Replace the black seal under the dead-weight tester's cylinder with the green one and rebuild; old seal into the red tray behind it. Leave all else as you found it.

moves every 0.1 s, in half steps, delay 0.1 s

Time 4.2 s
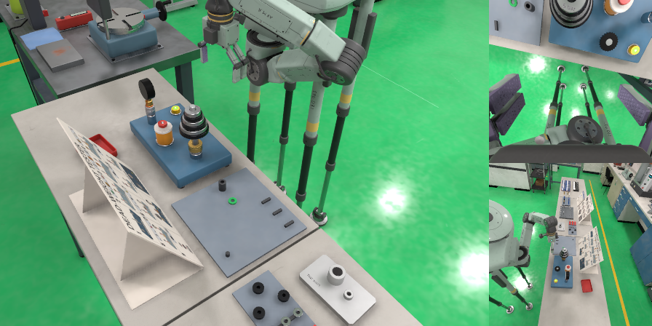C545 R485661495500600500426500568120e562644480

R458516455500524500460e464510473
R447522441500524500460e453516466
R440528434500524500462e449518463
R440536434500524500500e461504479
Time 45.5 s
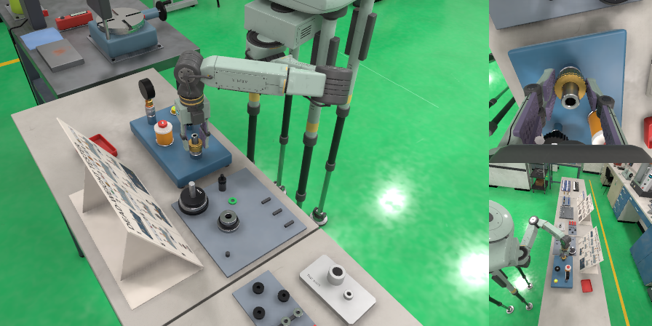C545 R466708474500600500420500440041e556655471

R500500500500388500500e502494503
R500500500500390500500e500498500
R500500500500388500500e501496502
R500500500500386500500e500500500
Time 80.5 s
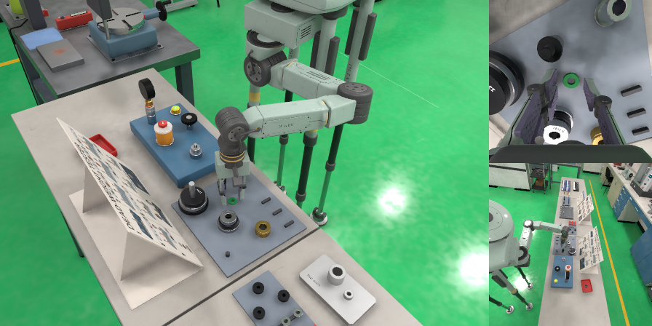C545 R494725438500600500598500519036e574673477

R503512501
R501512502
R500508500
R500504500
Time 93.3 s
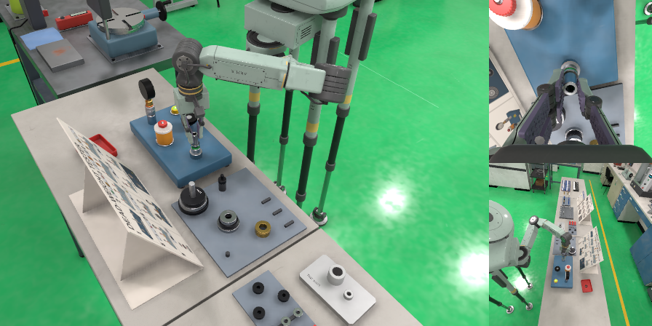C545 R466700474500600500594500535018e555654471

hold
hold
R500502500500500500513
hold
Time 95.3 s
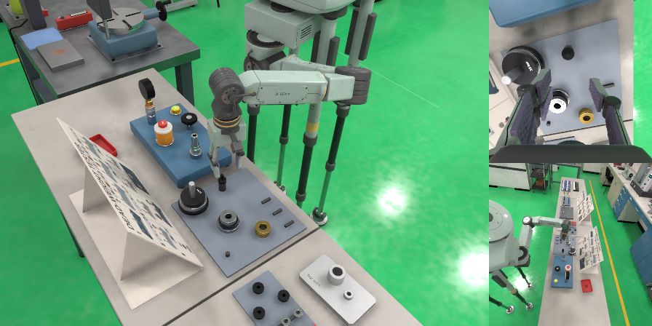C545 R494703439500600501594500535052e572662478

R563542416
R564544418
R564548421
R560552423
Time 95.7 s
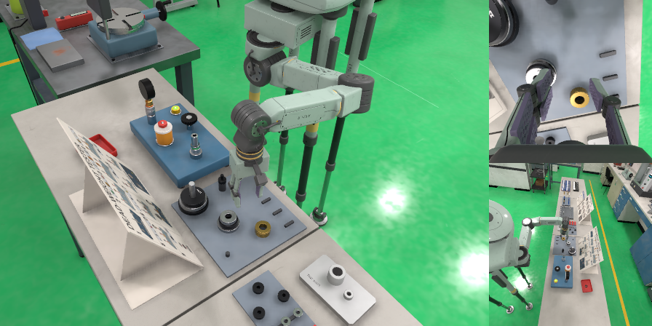C545 R507712421500600501594500535052e575668478

R542546443
R527538464
R513520483
hold
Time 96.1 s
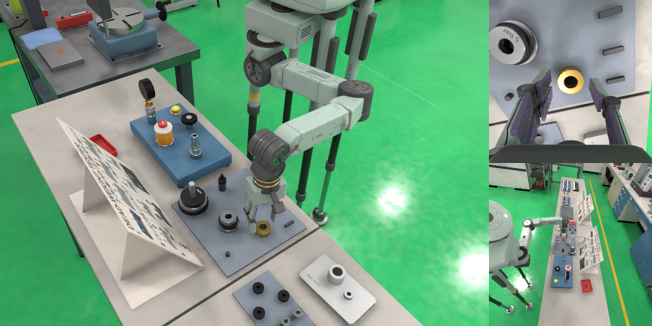C545 R514720413500600501594500535052e575672477

hold
R498500501
R498502501
R500506500
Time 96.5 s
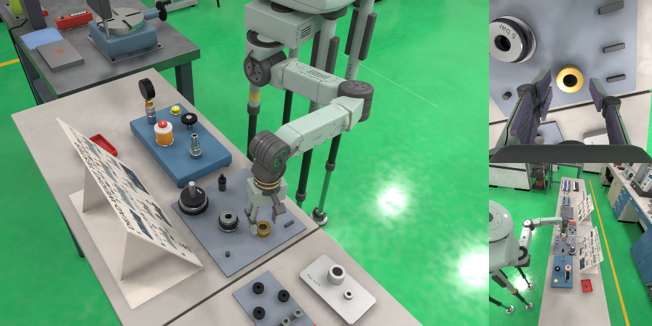C545 R514720412500600500594500535052e575672477

R500510500
R500512500
R500510500
R500510500
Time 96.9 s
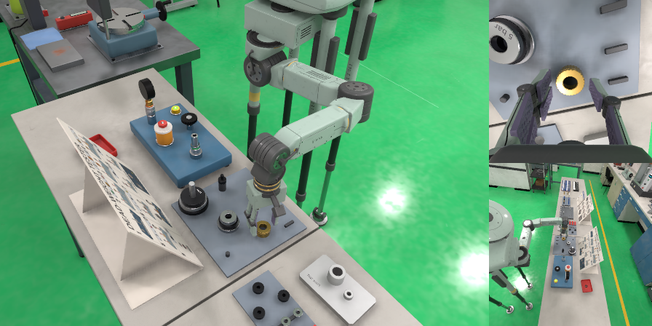C545 R514722412500600500594500535052e576673477

R500512500
R500512500
R500512500
R500512500
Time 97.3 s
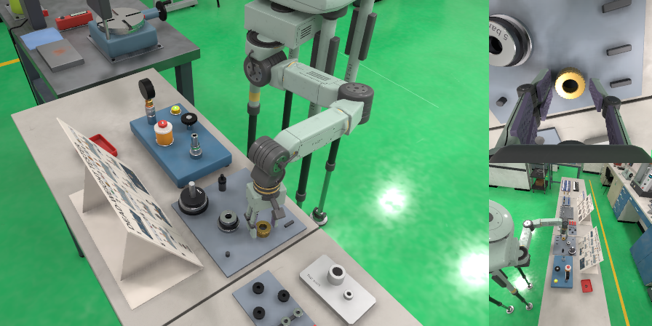C545 R514725412500600500594500535052e576674477

R500512500
R500508500
hold
hold
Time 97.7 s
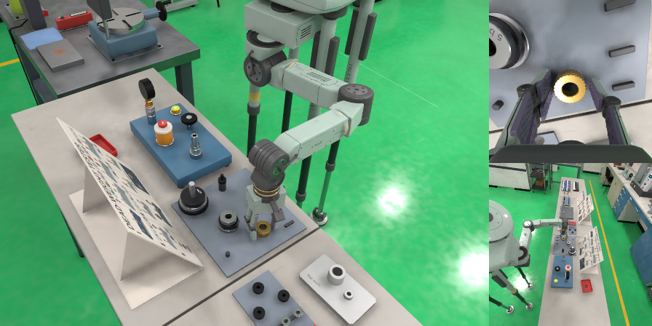C545 R514726412500600500593500535052e576675477

R498500501500500500478
hold
hold
hold
hold
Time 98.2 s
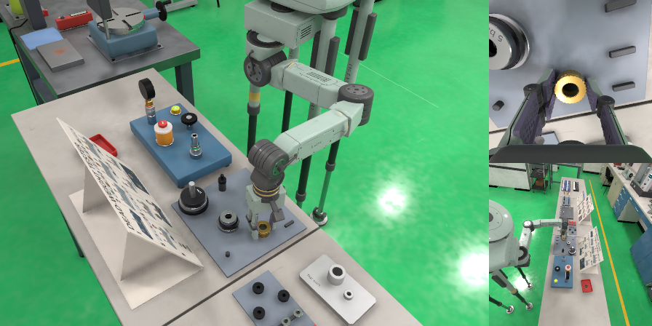C545 R514726413500600500593500536041e576675477

hold
hold
hold
hold
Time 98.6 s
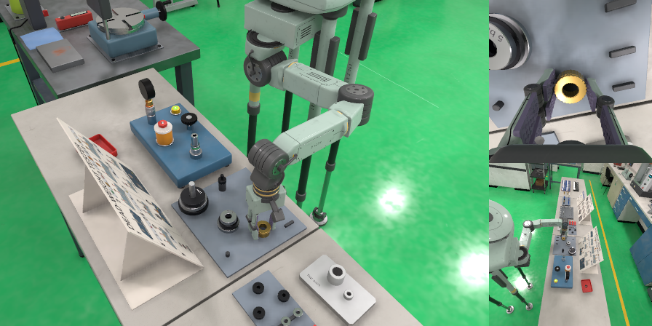C545 R514726413500600500593500535040e576675477

hold
R500494500
R498486501
R486464516
R473446536
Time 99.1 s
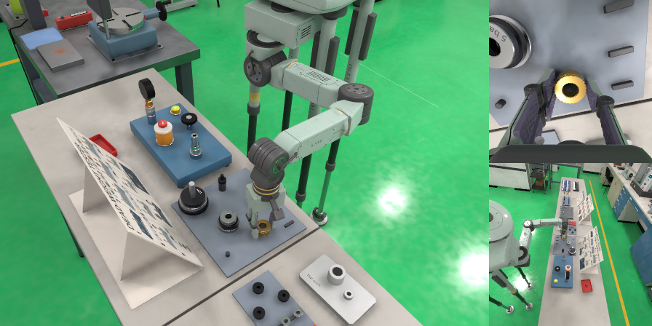C545 R513723414500600500593500536040e576674478

R458436554
R446438569e495472503
R437442577
R436446579
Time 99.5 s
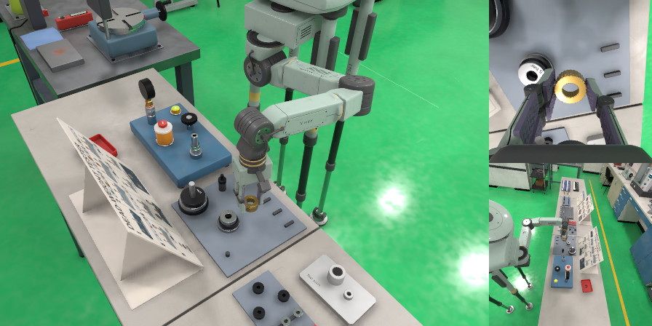C545 R503710427500600499594500535040e575667479

R436450582
R434454583
R434456583
R434458583
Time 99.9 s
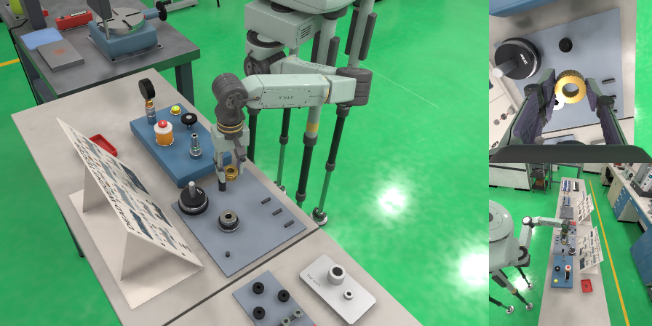C545 R489700445501600499594500535040e570659478

R432462587
R433466586
R432472587
R432478584e451470486
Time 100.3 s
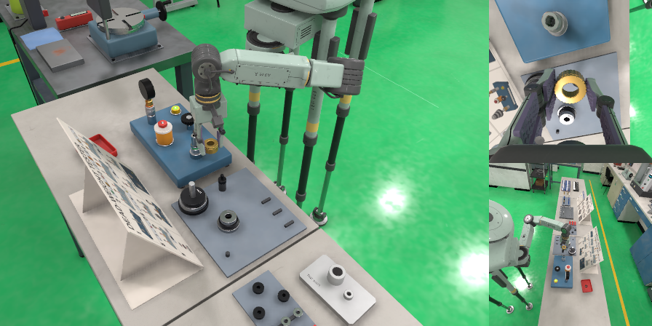C545 R475693463501600499594500535040e562650476

R443496568
R460514549
R478524525
R492524510
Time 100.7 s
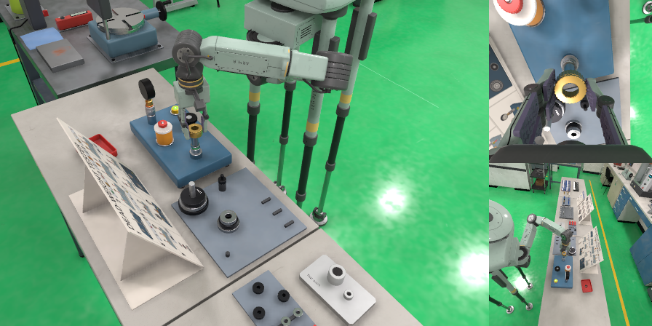C545 R466695474501600500594499535040e555647474

R500522500e504522491
R502520499e502528487
R500512500
hold
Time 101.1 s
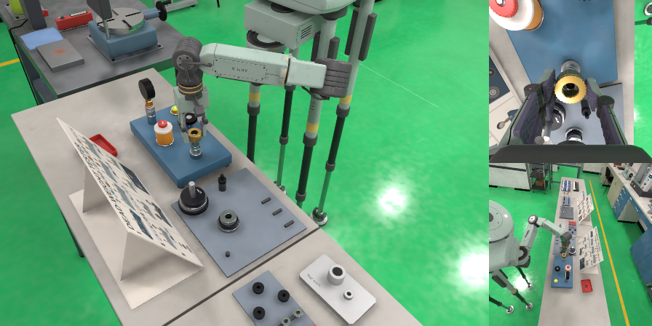C545 R466699474500600500594500535040e555652472

hold
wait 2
R500502500
R500504500
R500506500
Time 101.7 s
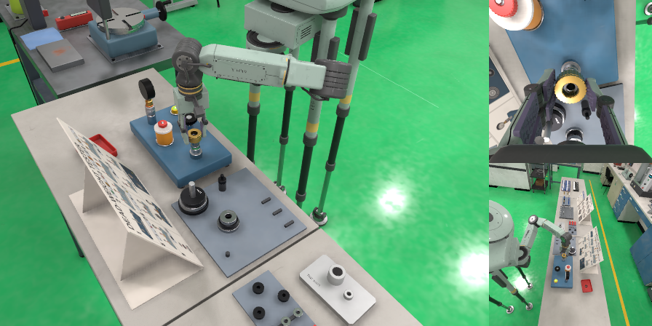C545 R466700474500600500594500535040e555652472

R500504500
R500504500
R500506500
R500510500
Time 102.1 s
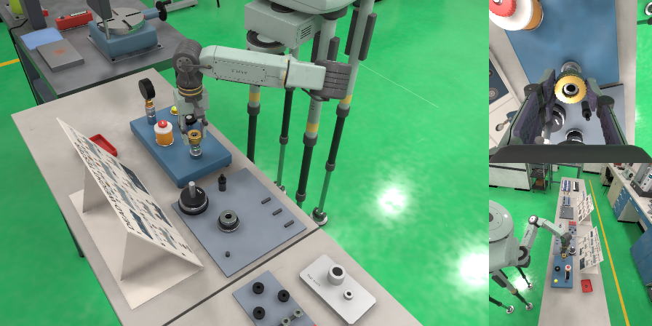C545 R466700474500600500594500535040e555652472

R500514500
R500500500
hold
hold
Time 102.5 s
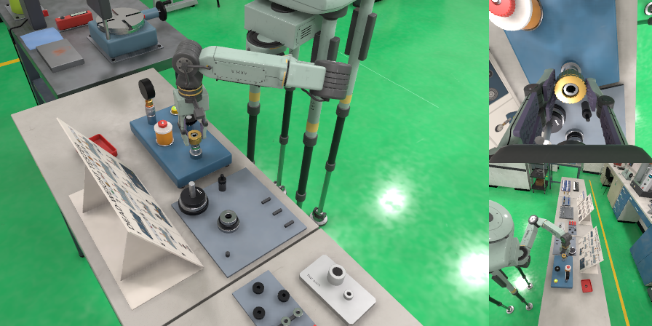C545 R466701474500600500594500535040e555652472

hold
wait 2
R502494499
R502492499
R500492500
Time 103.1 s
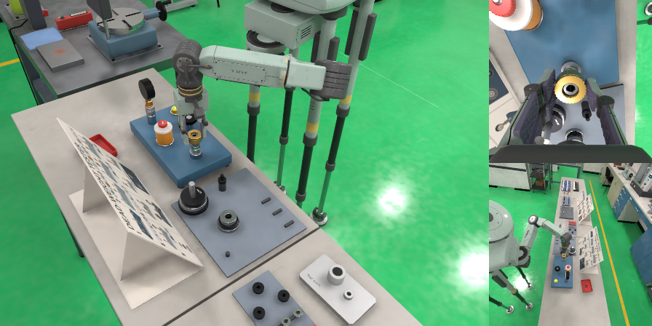C545 R466700474500600500594500535040e555652472

hold
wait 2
R500500500
R500502500
R500504500
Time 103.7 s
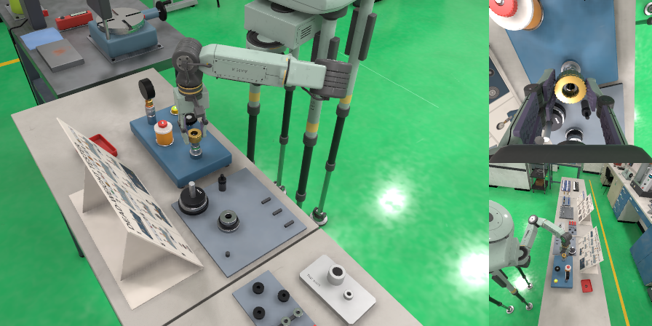C545 R466699474500600500594500535040e555651472

R500504500
R500504500
R500506500
R500508500
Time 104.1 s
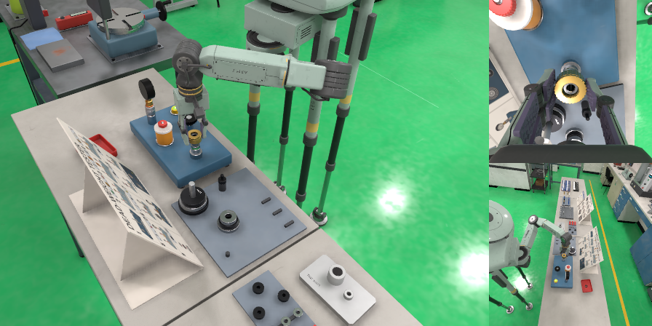C545 R466700474500600500594500535040e555652472

R500512500
R500500500
hold
hold
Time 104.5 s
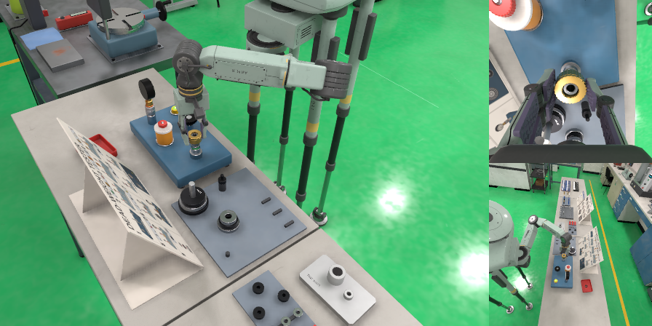C545 R466700474500600500594500535040e555652472

hold
hold
hold
R500496500
R500492500
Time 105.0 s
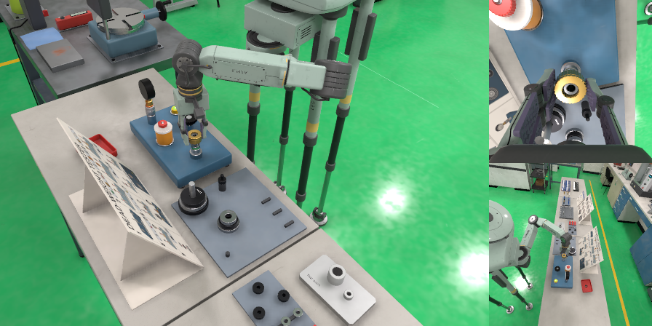C545 R466700474500600500594500535040e555652472

hold
hold
hold
R502500499
R502502499
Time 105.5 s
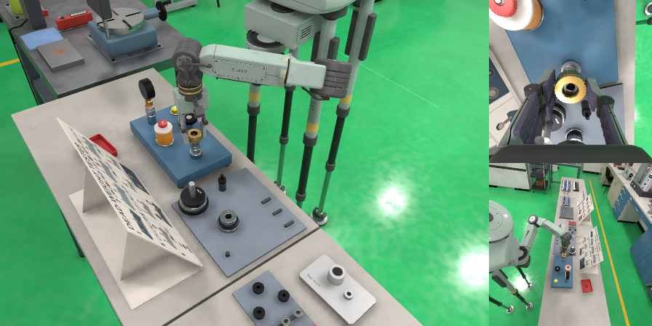C545 R466700474500600500594500535040e555651472

hold
R499504498
R500506500
R500506500
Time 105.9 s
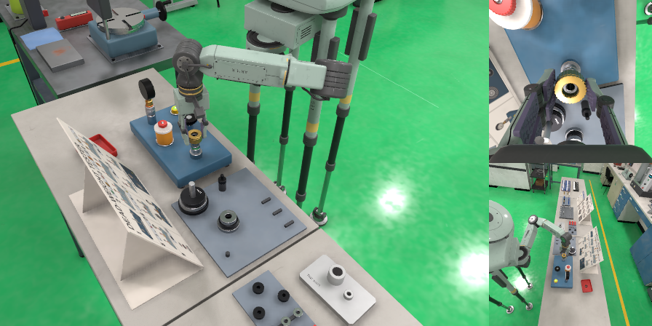C545 R466700474500600500594500535040e555652472

R500508500
R500512500
R500500500
hold
